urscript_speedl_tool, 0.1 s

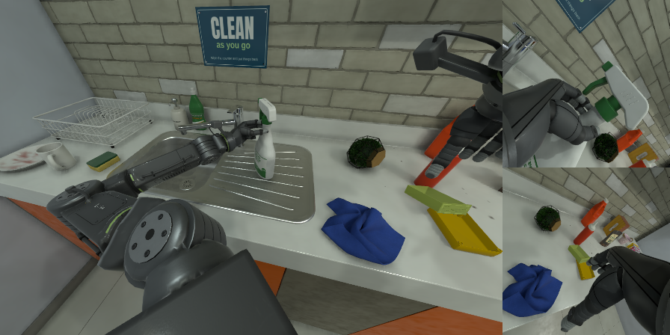R 291 152 197, 0 100 0, 85 0 52, 81, tips 13 -10 103, 18 89 104, 3 90 105, -11 90 102, -24 88 86. L 44 255 501, 100 -7 -3, -3 0 -100, 24, tips 12 -20 105, 19 -56 105, 4 -57 105, -9 -36 47, -18 -35 43. Camera 462, 0 65 76, 100 0 0

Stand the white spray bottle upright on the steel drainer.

speedl(in_tool([-0.002, -0.005, -0.002, 0.00, 0.00, 0.00]), a=5) # right
rq_move(0) # right
set_thumb([0.000, 0.000, 0.000]) # right
set_index([0.000, 0.000, 0.000]) # right
set_middle([0.000, 0.000, 0.000]) # right
set_ring([0.000, 0.000, 0.000]) # right
set_little([0.000, 0.000, 0.000]) # right
speedl(in_tool([0.000, 0.000, 0.000, 0.00, 0.00, 0.00]), a=5) # left
rq_move(227) # left
set_thumb([0.000, 0.000, 0.000]) # left
set_index([0.000, 0.000, 0.000]) # left
set_middle([0.000, 0.000, 0.000]) # left
set_ring([0.000, 0.000, 0.000]) # left
set_little([0.000, 0.000, 0.000]) # left
